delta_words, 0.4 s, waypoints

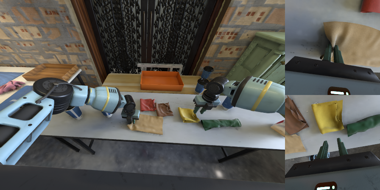R 349 491 345, 0 100 0, 100 0 -5, 30. L -71 617 346, 4 100 0, 99 -4 -15, 10. Base. Head 3 45. Camera 630, 0 71 71, 100 0 0

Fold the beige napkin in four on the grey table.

R right 0 L right 5 down 3 near 1 tipaway 0 close 3 B500500500
